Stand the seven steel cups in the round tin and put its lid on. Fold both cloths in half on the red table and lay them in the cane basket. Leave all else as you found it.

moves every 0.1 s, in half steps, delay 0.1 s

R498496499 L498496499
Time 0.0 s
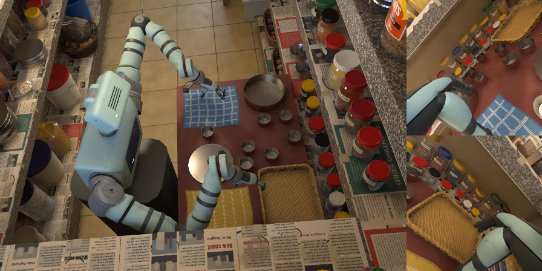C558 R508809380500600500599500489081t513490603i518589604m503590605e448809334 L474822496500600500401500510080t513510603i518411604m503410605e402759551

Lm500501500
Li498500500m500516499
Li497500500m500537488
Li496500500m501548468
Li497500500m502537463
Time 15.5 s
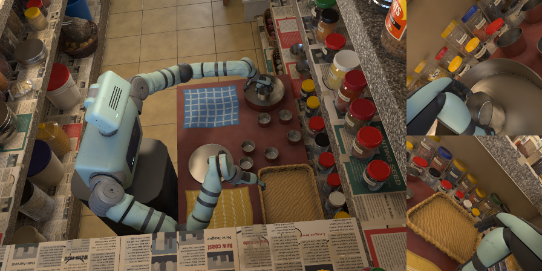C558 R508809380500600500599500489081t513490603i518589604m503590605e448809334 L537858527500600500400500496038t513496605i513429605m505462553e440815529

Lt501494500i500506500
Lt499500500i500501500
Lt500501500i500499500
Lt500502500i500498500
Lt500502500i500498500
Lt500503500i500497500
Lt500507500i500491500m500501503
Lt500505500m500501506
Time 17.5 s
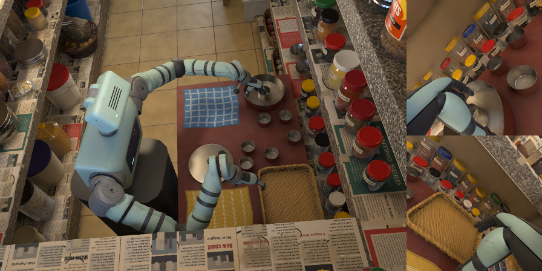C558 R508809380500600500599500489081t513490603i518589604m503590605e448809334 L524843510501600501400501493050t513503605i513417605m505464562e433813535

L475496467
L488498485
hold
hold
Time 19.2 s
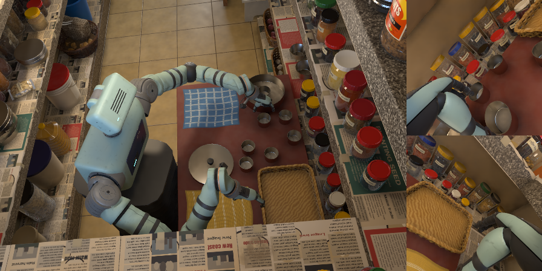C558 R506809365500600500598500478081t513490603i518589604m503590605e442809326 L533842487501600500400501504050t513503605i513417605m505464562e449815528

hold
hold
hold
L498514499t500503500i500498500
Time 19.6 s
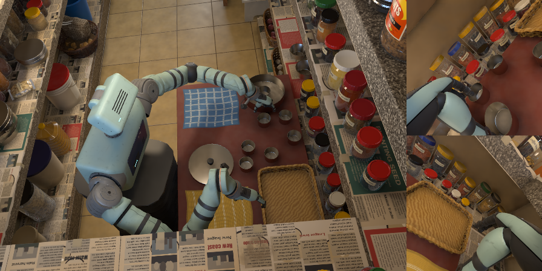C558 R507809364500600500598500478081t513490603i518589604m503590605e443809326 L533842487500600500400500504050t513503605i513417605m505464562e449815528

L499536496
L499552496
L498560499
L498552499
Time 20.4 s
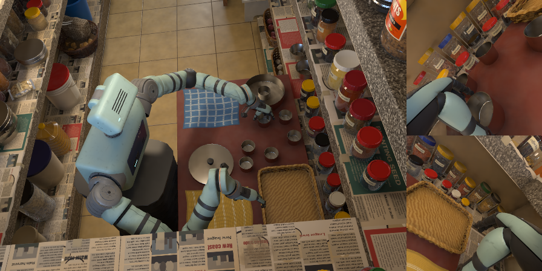C558 R507809364500600500598500478081t513490603i518589604m503590605e443809326 L533859486500600500400500504054t512506604i513415605m505464562e446822525

hold
Lt500495500i500506500
Lt500489500i500512500
Lt500489500i500512500
Lt500490500i500510500
Lt500501500i500501500
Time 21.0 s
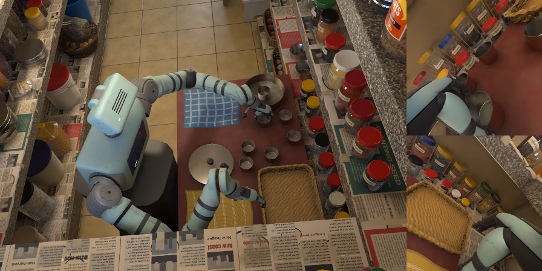C558 R507809364500600500598500478081t513490603i518589604m503590605e443809326 L533859486500600500400500504040t513498605i513425605m505464562e446822525

Lt500497500i500505500m500500499
Lt500492500i500509500m500500497
Lt501489500i501511500
L498480499m500500497
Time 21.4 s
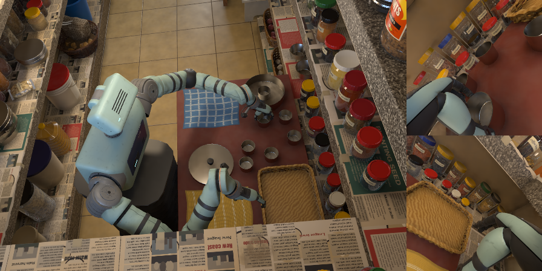C558 R507809364500600500598500478081t513490603i518589604m503590605e443809326 L533859486500600500400500504039t513497605i513427605m505463561e446822525

L497450497t501488500i501512500m500500497
L499424504500502500500t500488500
L503410518m500500497
L509424543500506500500
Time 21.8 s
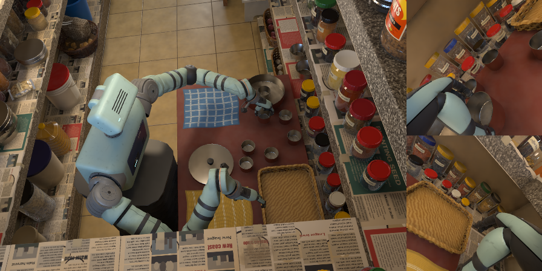C558 R507809364500600500598500478081t513490603i518589604m503590605e443809326 L534847487500600500400500505038t513496605i513428606m505463557e447818527

L515456575500510500500
L521484596500512500500m500500498
L523494604500512500500
L523496604500512500500e501490504
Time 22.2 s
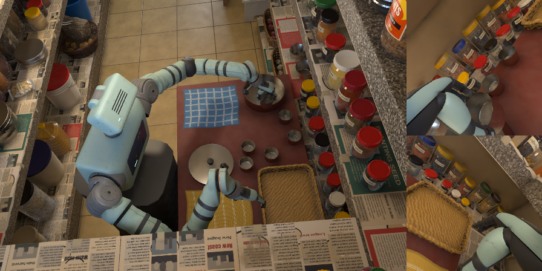C558 R507809364500600500598500478081t513490603i518589604m503590605e443809326 L538840504500600500401500512038t513496605i513428606m505463555e447810533

L522496602502512500500m500499498
L522496602502512500500
L523496604502512500500
L519500590502510500500
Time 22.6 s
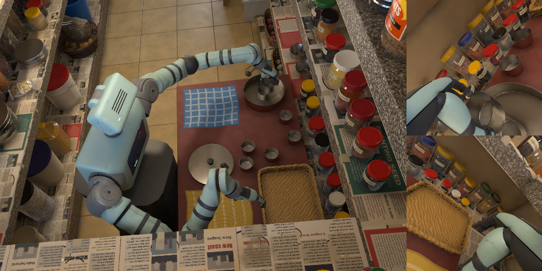C558 R507809364500600500598500478081t513490603i518589604m503590605e442809326 L543840528500600499402500522039t513496605i513428606m505463553e448807533

L515510564504508499500
L508512537504506499500
L501504512502502500500
hold
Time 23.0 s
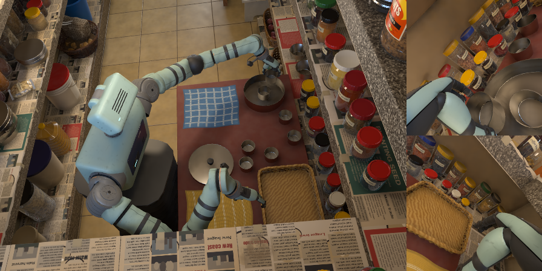C558 R507809364500600500598500478081t513490603i518589604m503590605e442809326 L547842540500600500404500527039t513496605i513428606m505462553e454803529

hold
L496496499
L496500499
L498516499
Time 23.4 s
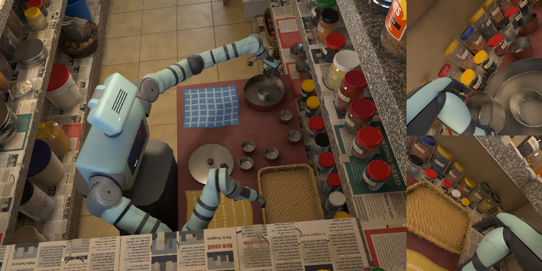C558 R507809364500600500598500478081t513490603i518589604m503590605e442809326 L546842540500600500404500527039t513496605i513428606m505462553e454803529

L497534497
L495546497
L496550499
L498544499
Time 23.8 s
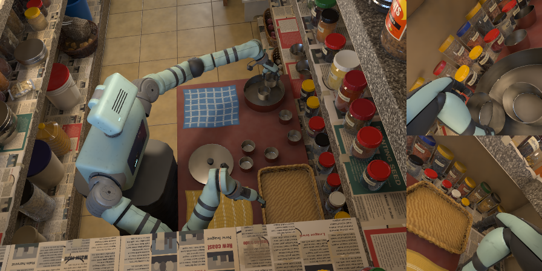C558 R507809364500600500598500478081t513490603i518589604m503590605e442809326 L546851540500600500404500527039t513496605i513428606m505462553e455806528

L497536497
L498518499
hold
L495496497
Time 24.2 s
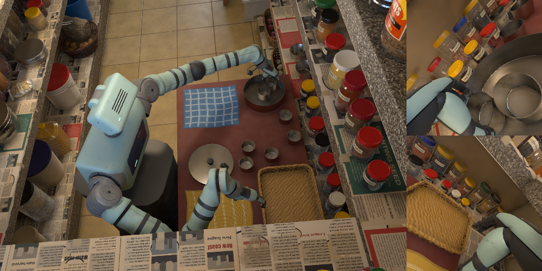C558 R507809364500600500598500478081t513490603i518589604m503590605e442809326 L547858540500600500404500527039t513496605i513428606m505462553e456809525

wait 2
Lt500491500i500509500
Lt500497500i500503500
Lt500501500i500499500
Lt500501500i500499500
Lt500502500i500498500
L498496499t500502500i500498500
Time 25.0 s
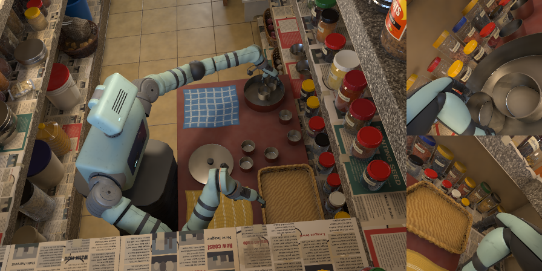C558 R507809364500600500598500478081t513490603i518589604m503590605e442809326 L546858540500600500404500527041t513498605i513426605m505462553e456809525

Lt500506500i500493500m500500501
Li500493500m500501505
Lt500503500m500500505
Lt500501500i500498500m500500505
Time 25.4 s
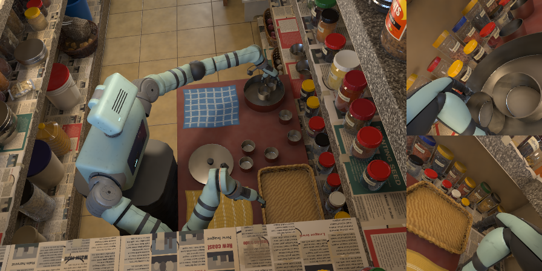C558 R507809364500600500598500478081t513490603i518589604m503590605e442809326 L547858540500600500404500527050t513504605i513419606m505463555e456809525

L495490497m500500505
L497464497
L498436492500496500500m500500503
L504430468500486498500m500500502
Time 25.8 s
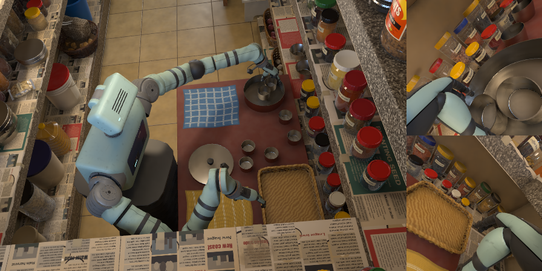C558 R507809364500600500598500478081t513490603i518589604m503590605e442809326 L547853540500600500404500526051t512504605i513418606m505463561e455808526

L511440439500476498500
L516464419500468500500
L520484410498462500500
L522494408498460500500
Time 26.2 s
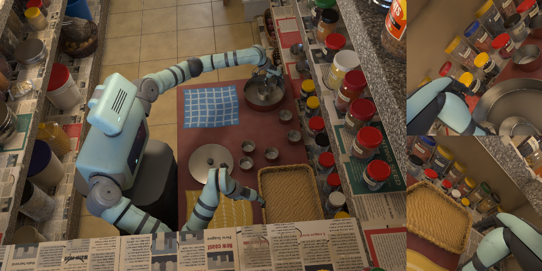C558 R507809364500600500598500478081t513490603i518589604m503590605e442809326 L550844526500600501400500507051t512504605i513418606m505463562e453807529

L520496408498462499500
L519496406498462499500
L520494408500462500500
L520496408500462500500
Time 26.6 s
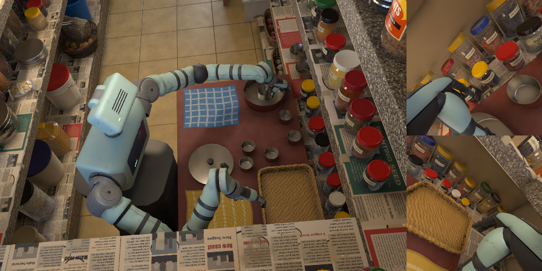C558 R507809364500600500598500478081t513490603i518589604m503590605e442809326 L555844506500600500403500478051t512504605i513418606m505463562e459810521

L518504411500462498500
L514520432500472498500
L508532459500484500500
L502522483500492500500
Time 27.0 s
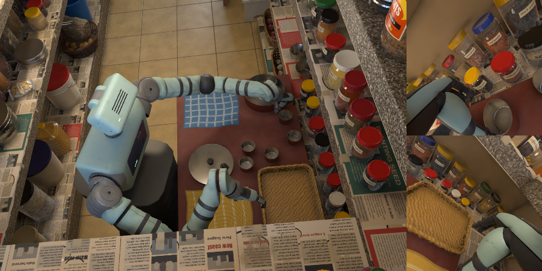C558 R507809364500600500598500478081t513490603i518589604m503590605e442809326 L559847490500600500411500455051t513504605i513418606m505463562e467812507

L497506497
L496498499
hold
L498498499t500502500i500498500
L496516499
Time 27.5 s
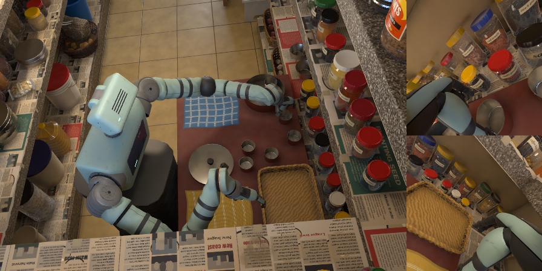C558 R507809364500600500598500478081t513490603i518589604m503590605e442809326 L559849489500600500412500453051t513504605i513418606m505463562e468813505

L496534499
L496538501
L496532501
L496518499
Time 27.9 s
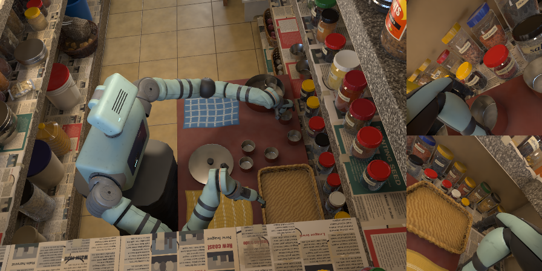C558 R507809364500600500598500478081t513490603i518589604m503590605e442809326 L559856489500600500411500453054t512506605i513416605m505463562e467815504

hold
L498496499
hold
Lt500497500i500502500
Lt500492500i500507500
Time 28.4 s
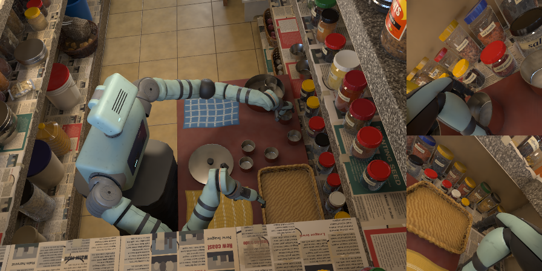C558 R507809364500600500598500478081t513490603i518589604m503590605e442809326 L559859489500600500411500453054t512506605i513416605m505463562e467816503

Lt500488500i500511500
Lt500489500i500510500
hold
Lt500498500i500503500m500500499
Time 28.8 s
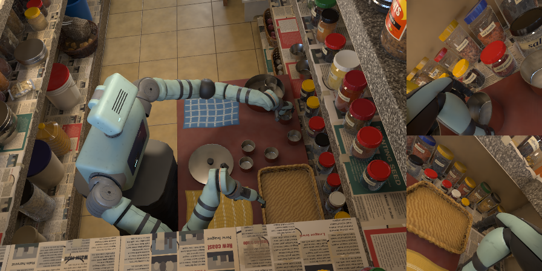C558 R507809364500600500598500478081t513490603i518589604m503590605e442809326 L559859489500600500411500453038t512496605i513425606m505463562e467816503

Lt501494500i501507500m500500497
Lt501491500i501510500
L498490499m500500497
L498468499t500489500i500511500m500500497
L496442501
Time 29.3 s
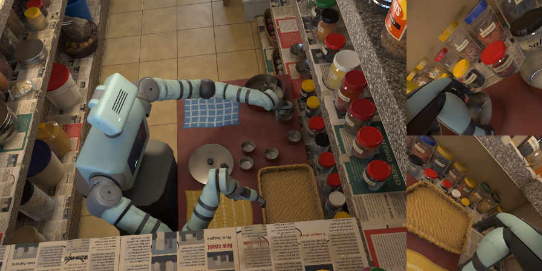C558 R507809364500600500598500478081t513490603i518589604m503590605e442809326 L559858489500600500412500453037t513495605i513427605m505463559e467816503

L494420508m500500497
L488414518500498500500
L472436544500494500500
L458466571500490500500t501488500m500500498
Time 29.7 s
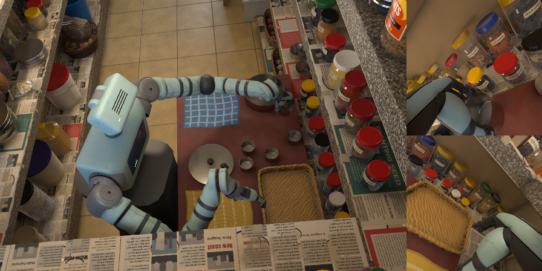C558 R507809364500600500598500478081t513490603i518589604m503590605e442809326 L557842492501600500412500452037t513495605i512427606m505463556e467813507

L454486584500488500500
L452494587500488502500
L450498587500488502500m500499498
L452498585500488500500e456492553
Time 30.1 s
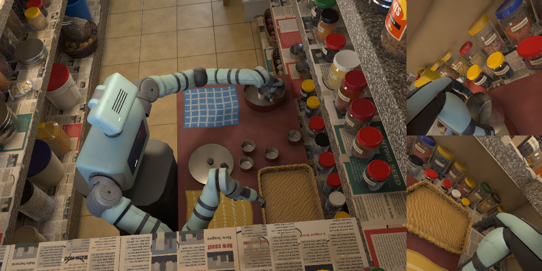C558 R507809365500600500598500478081t513490603i518589604m503590605e442809326 L547840511500600500416500445037t513495605i512427606m505463554e459813519

L452496585500488500500
L450494585500486502500
L452496585500486502500
L455500582500488500500
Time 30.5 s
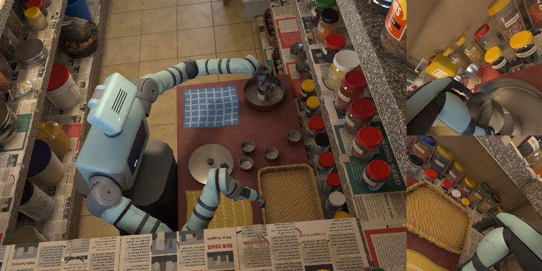C558 R507809364500600500598500478081t513490603i518589604m503590605e442809326 L537840530500600499422500437038t513495605i512427606m505462553e448811530

L463506563500492500500
L474510542502494500500
L487508520
hold
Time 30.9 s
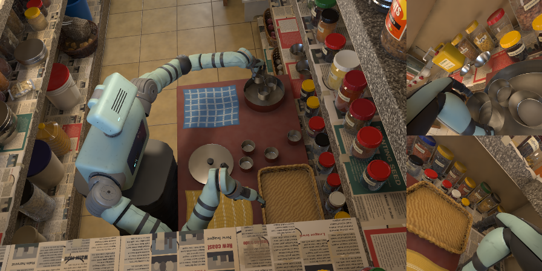C558 R507809365500600500598500478081t513490603i518589604m503590605e442809326 L531842542500600500426500433038t513495605i512427606m505462553e440810537

Lt500489499
hold
L497498497
L495514497
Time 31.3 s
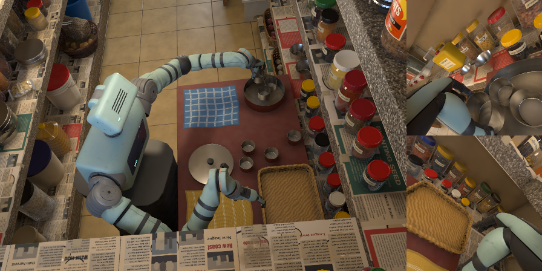C558 R507809364500600500598500478081t513490603i518589604m503590605e442809326 L531842543500600500426500433037t513495605i512427606m505462553e439810537

L494534500500498500500
L496546499
L498548499
L498544499
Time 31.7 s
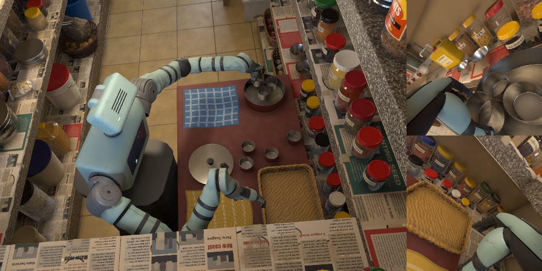C558 R507809364500600500598500478081t513490603i518589604m503590605e442809326 L530851543500600500427500432037t513495604i512427606m505462553e438813536

L498536499
L498518499
hold
hold
